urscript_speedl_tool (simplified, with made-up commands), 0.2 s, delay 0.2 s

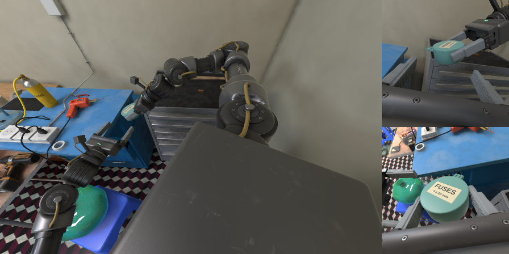R -274 416 452, -79 62 2, 3 0 100, 81. L -309 432 363, 25 2 97, 97 0 -25, 104. Camera 534, 0 76 65, 100 0 0

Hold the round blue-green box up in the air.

right: speedl(in_tool([0.000, 0.000, 0.000, 0.00, 0.00, 0.00]), a=5)
right: rq_move(82)
left: speedl(in_tool([0.000, 0.000, 0.000, 0.00, 0.00, 0.00]), a=5)
left: rq_move(14)
